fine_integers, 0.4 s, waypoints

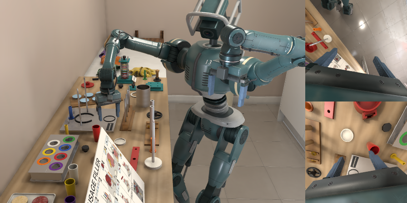R 497 -221 126, 0 -1 -100, 96 -27 0, 75. L 400 337 389, 0 0 -100, 0 100 0, 110. Base. Camera 1225 862 826, -61 -66 -43, -73 68 1
49727,-22080,12582,24988,18927,-104,7504,40036,33749,38922,-9,-31413,4,11000,0,0,0

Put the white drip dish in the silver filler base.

48775,-16685,7552,25006,19005,-23,7804,40034,33763,38851,-5,-31409,10,11000,24,35,9
